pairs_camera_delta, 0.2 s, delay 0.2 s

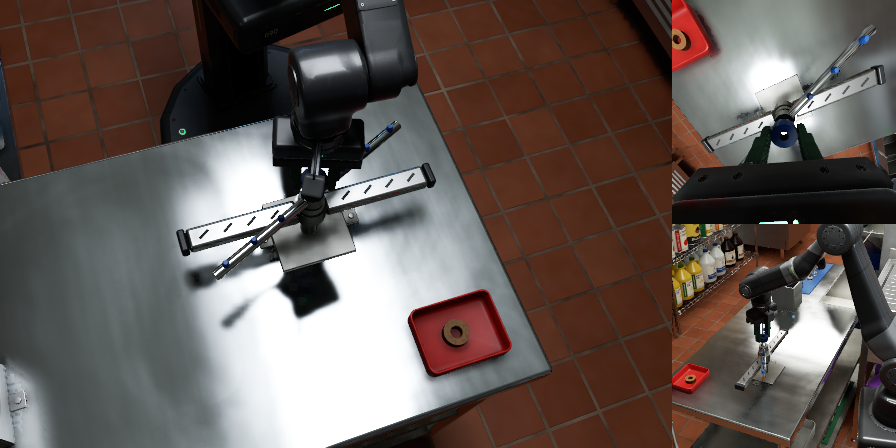R -30 -60 930, -8 42 91, -100 -2 -7, 36. Camera 985, 8 -42 -90

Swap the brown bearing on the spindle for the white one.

position x=-2 y=+6 z=+13 grip=-10
